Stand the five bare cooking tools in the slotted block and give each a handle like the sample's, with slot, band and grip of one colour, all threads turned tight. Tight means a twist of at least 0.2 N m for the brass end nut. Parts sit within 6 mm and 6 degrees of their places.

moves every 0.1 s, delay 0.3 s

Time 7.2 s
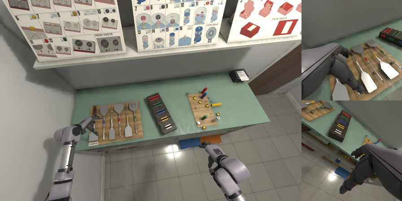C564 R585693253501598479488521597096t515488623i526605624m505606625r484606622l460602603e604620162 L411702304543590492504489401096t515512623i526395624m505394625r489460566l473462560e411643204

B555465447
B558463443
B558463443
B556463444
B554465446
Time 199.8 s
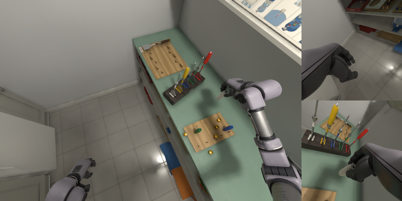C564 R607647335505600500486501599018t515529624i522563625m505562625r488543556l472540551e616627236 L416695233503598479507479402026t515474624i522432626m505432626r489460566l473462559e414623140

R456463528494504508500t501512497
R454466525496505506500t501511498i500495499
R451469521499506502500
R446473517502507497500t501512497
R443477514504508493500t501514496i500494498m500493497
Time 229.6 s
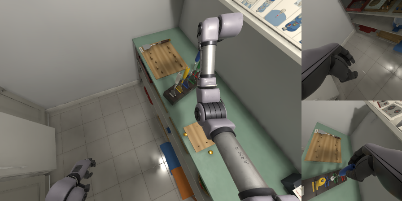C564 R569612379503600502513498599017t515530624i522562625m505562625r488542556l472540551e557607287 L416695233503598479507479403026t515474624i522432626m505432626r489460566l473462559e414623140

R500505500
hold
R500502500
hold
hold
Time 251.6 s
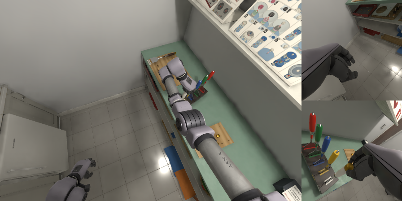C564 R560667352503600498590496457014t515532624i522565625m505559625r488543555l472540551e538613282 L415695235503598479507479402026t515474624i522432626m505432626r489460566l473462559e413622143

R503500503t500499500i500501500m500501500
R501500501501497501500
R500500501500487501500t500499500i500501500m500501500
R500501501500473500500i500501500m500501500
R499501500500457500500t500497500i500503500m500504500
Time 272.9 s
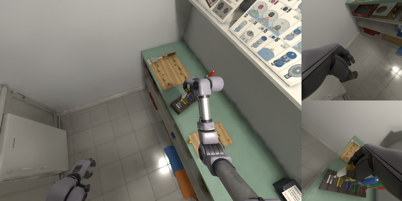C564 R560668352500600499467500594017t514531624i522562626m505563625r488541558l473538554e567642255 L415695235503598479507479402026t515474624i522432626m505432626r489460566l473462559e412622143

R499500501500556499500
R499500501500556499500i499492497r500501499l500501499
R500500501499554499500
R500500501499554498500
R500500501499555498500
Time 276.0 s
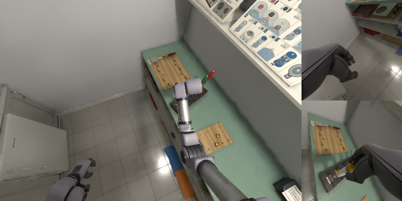C564 R560668353501600499534500594031t515524624i523570625m505569625r489540566l473538559e548643252 L415695235503598479506479402026t515474624i522432626m505432626r489460566l473462559e412622143

R500499500500445501500
R501500500499445501500
R501500500499446502500
R501499501499446502500
R501499500499446501500
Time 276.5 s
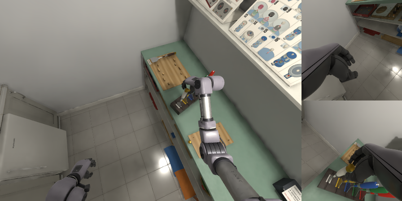C564 R560668352502600500439501579031t515524624i523570625m505569625r489540566l473538559e570640257 L415695235503598479506479402026t515474624i522432626m505432626r489460566l473462559e412622143

R501498501499449501500t500501500i500499500
R500498500499457501500t500504500i500496500m500496500
R500498500499465500500t500508500i500495500m500493500
R499499499499479500500t500504500i500495500m500496500
R499498499499492500500t500503500i500495500m500496500
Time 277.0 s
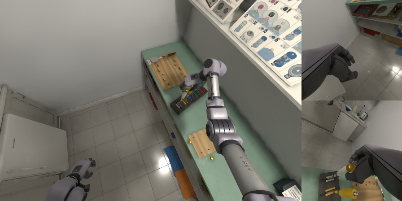C564 R561668353500600501400501494031t515524624i523570625m505569625r489540566l473538559e571621279 L415695235503598479507479402026t515474624i522432626m505432626r489460566l473462559e413622143

Rt500498500i500495500m500496500
R500500500500502499500t501504499i500499499m500499499
R500500501500512499500t501509498i500498499m500498499r500500497l500500498
R500500500500524500500t501513497i500498499m500498499
R500501499500538500500i500496499m500496499r500500497l500500497
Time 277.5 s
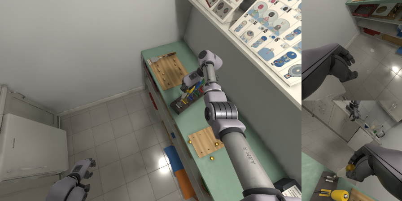C564 R561668352500600500408500461020t515528624i522564626m505563625r489540566l473538559e566606289 L415695235503598479507479402026t515474624i522432626m505432626r489460566l473462559e412622143

R500501499500548501500t502511497i500494498m500495498r500500497
R499500499500554501500t502512496i499493498m500493497l500500498
R500500500500555501500r500500497l500500498
R499500501501555501500t502513496i499492498m500493498r500501497l500500498
R499500501501555500500l500501498
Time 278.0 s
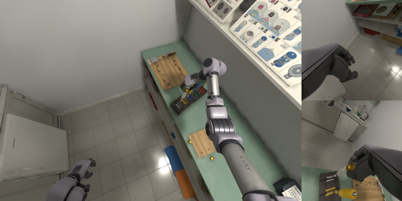C564 R561668352501600500401501511017t514531624i522564625m505564625r489541562l473538556e573625274 L415695235503598479506479402026t515474624i522432626m505432626r489460566l473462559e412622143

R499500500501554500500r500501497l500501498
R499500501501555500500
R500500501501556499500r500501498l500501498
R499500501500556499500
R500500501500555499500
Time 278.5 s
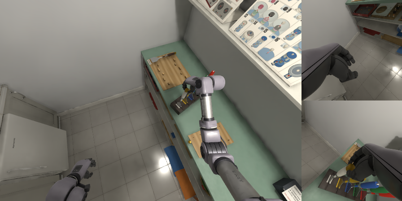C564 R560668352500600499455501590016t514531624i522563625m505563625r488542558l473539553e567642255 L415695235503598479507479402026t515474624i522432626m505432626r489460566l473462559e413622143

R500500501500556499500
R499500501500555499500
R499500501499554499500
R500500502499556498500
R500500502499556498500
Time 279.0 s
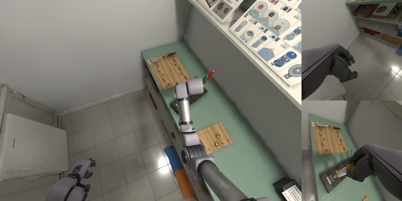C564 R561668353499600500552501585016t514531624i522563625m505563625r488543556l472540551e546642254 L415695235502598479507479402026t515474624i522432626m505432626r489460566l473462559e413622143

R500500501499556499500
R500500500499554500500
R501500499499546499500
R501500499499535499500
R500500499499520500500
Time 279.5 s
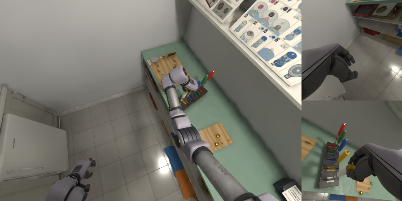C564 R561668353499600500600501502016t514531624i522563625m505563625r488543556l472540551e539627271 L415695235503598479507479402026t515474624i522432626m505432626r489460566l473462559e413622143

hold
R500500499500501500500t503509498i500495499m500495498l500501499
hold
hold
R499500500t502507499i500496499m500496499
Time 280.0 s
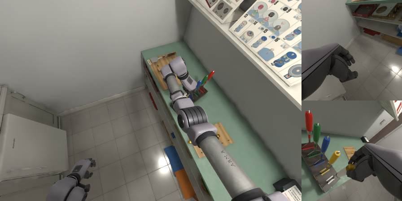C564 R561668353500600500587500451016t514531624i522563625m505563625r488543556l472540551e540610285 L415695235503598479507479402026t515474624i522432626m505432626r489460566l473462559e412622143

R499500500500499500500t500503499i500498499m500499499
R499500500t499500500i500501500m500501500
R499500500500497500500
R500500500500487500500t500499500i500501500m500501500
R501501500500474500500i500501500m500501500
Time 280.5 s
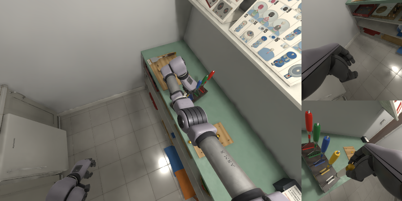C564 R561668353500600500587500452018t515530624i522564625m505563625r488543556l472541550e540611284 L415695235503598479507479402026t515474624i522432626m505432626r489460566l473462559e412622143

R500501500500459500500t500497500i500503500m500503500
R500500500500449500500t500495500i500504500m500504500
R500500499500445499500t500496500
R500500499500443499500i500502500m500503500r500499504l500498503
R500500499500442500500i500501500r500499505l500499504
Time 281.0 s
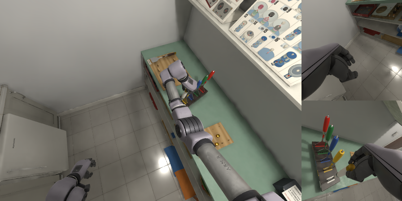C564 R560668353499600500599501486022t515528624i522566625m505565625r488543556l472541550e539623275 L415695236503598479507479402026t515474624i522432626m505432626r489460566l473462559e412622143

R500500499501443500500i500501500r500499505l500499504
R501500500501443500500t500499500r500499505l500499505
R500500500501444500500t500502500i500498500m500499500r500499505l500498506
R501499500501452500500t500505500i500495500m500496500r500499504
R500499500501463501500
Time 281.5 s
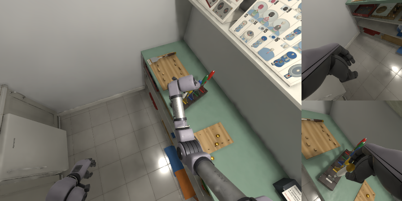C564 R560668353500600499563501577030t515525624i522569625m505570625r488541561l473539554e543641255 L415695235503598479506479402026t515474624i522432626m505432626r489460566l473462559e412622143

R500499500500479501500t500504500i499495500m500495500
R500499500500492501500t500504500i499495500m500495500
hold
R500500501500502501500t500502499i500498499m500500499
R500500501500513500500t501508497i500496498m500498498r500500499l500500498
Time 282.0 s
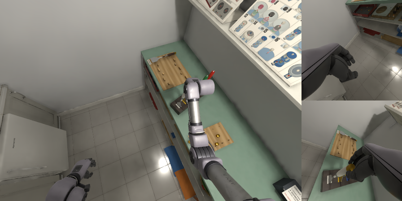C564 R561668352501600500494500600021t515529624i522565626m505566625r489540566l473537560e557644252 L415695235503598479506479402026t515474624i522432626m505432626r489460566l473462559e412622143

R500500500500527500500t502514496i499493498m500495498r500500497l500500497
R499500500500541500500t502515496i499492498m500494498
R500500501500552500500r500500497l500500497
R499500501500557500500t502514496i499491497m500494498r500500497
R499500501500559499500l500500498
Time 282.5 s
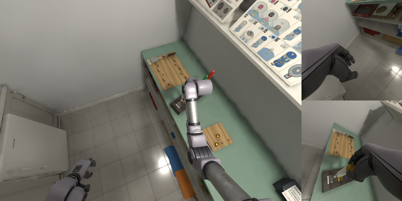C564 R560668353500600500512500599018t514530624i522563625m505564624r489540565l473537558e553644252 L415695235503598479507479402026t515474624i522432626m505432626r489460566l473462559e413622143

R500500501500559499500r500500497l500500498
R500500501500558499500
R501500500500558499500r500501497l500501498
R500500500499557500500
R501500500499547500500
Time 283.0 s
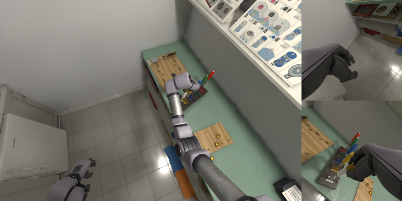C564 R560668353499600500590501544017t514531624i522563625m505563624r489540560l473537555e540636262 L415695235502598479507479402026t515474624i522432626m505432626r489460566l473462559e413622143

R501500499499536500500t503514496r500501498l500501498
R501500499499521500500
R500500499
Rt503510497i499494498m500497499r500501499l500501499
hold
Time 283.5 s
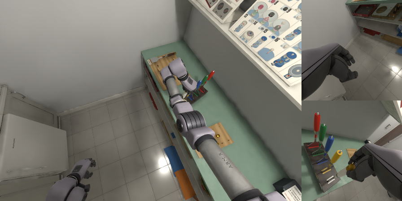C564 R561668353500600500590500456017t514531624i522563625m505563624r488541557l473539553e540613283 L415695236503598479507479402026t515474624i522432626m505432626r489460566l473462559e412622143

Rr500501500
R500500500t502508498i500495499m500498499
Rt500503500i500498500m500499500
R499500500500499500500t499500500i500501500m500501500
Rt500499500r500499500
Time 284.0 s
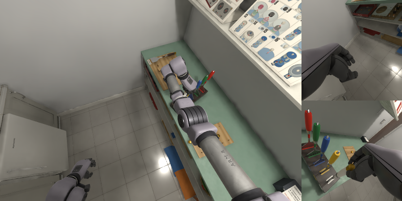C564 R561668353500600500587500451018t515530624i522563625m505563625r488543556l472540551e540610285 L415695235503598479507479402026t515474624i522432626m505432626r489460566l473462559e412622143

R500500500500497500500i500501500m500501500
R500499500500486500500t500499500i500501500m500501500
R500498500500473500500t500497500i500503500m500503500
R500499499500458500500t500496500i500504500m500504500
R500499500501447500500i500504500r500500501l500499501
R500500499501441499500m500502500r500499504l500499503
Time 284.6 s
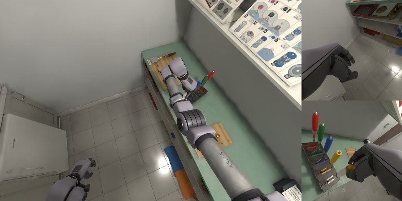C564 R561668353500600500593500464021t515528624i522565626m505565625r488542556l472540551e539614282 L415695236503598479507479402026t515474624i522432626m505432626r489460566l473462559e412622143

R500500499500439499500m500502500r500499505l500499504
R500500499500440499500t500499500r500499505l500499505
R500500500501440500500r500499506l500499505
R501500499501440500500r500499505l500499504
R501499500501439501500l500499503
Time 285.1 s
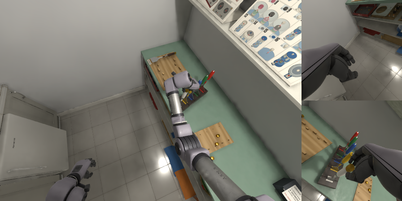C564 R560667353500600499582501558029t515525624i522570626m505569625r488541560l473539554e540636261 L415695235503598479506479402026t515474624i522432626m505432626r489460566l473462559e412622143

R500499500501439501500r500500502
R500499500501439501500l500500501
R500499500500440501500
R501499500500439501500
R502499500500439501500
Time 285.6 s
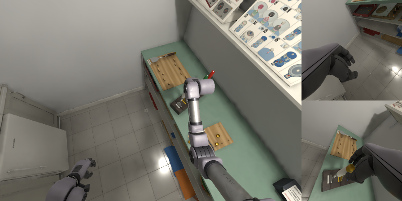C564 R560668352501600499486501599030t515524624i522570626m505570625r489540566l473537559e557644252 L415695235503598479506479402026t515474624i522432626m505432626r489460566l473462559e412622143

R501499500499441502500
R501498501499440502500
R501498501499442501500
R500498501500449501500
R499498500499462501500
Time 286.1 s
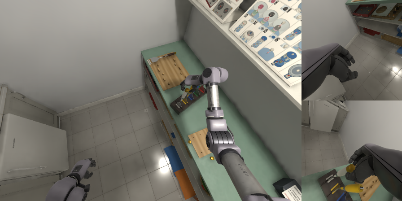C564 R561668352501600500406501534030t515524624i522570626m505570625r489540566l473538560e574633266 L415695236503598479506479402026t515474624i522432626m505432626r489460566l473462559e412622143

R500499499499479500500
hold
hold
R500499500500500500500
hold
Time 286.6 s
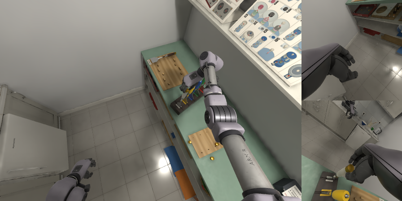C564 R561667353500600500406500467030t515524624i522570626m505570625r489540566l473538560e567610286 L415695236503598479507479402026t515474624i522432626m505432626r489460566l473462559e413622143

R500500500
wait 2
R501500500t500503501i500496500m500497501
Rt500506500i499492499m500494500
Rt500510500i499489500m500491500
Rt500506500i499495500m500490500
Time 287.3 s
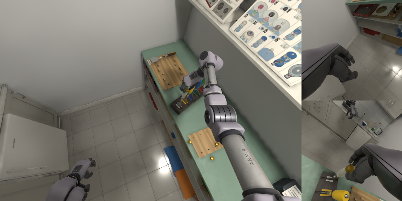C564 R561667352500600500406500467030t514524624i522570626m505570625r489540566l473538560e567610286 L415695235503598479507479402026t515474624i522432626m505432626r489460566l473462559e412622143

Rt501500500i500501500m500495500
Rt502510497i500494498m500498498
Rt503527490i499486495m500491494r500500497l500500498
R500500500500502500500t503530488i499485495m500490494
R500500500500510500500t503531487i499483494m500487494r500500497l500500497
R500500500500521500500t504532486i498482493r500500497
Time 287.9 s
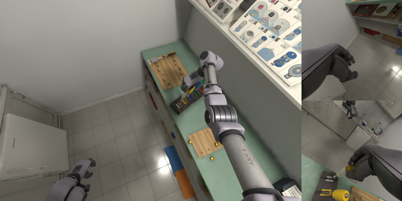C564 R561667352500600500406500467019t515528625i522563625m505561626r489540566l473538560e567610287 L415695235503598479507479402026t515474624i522432626m505432626r489460566l473462559e412622143

R500500500500532500500t505534485i498480493m500485493r500500497l500500498
R499500500500541500500t507536483i498479492m500484492l500500498
R499500500500546500500t509539480i498478491m500481491r500500497l500500498
R499500500501545500500t510542477i498477490m500480490l500500498
R499499500501542500500r500501497l500501498
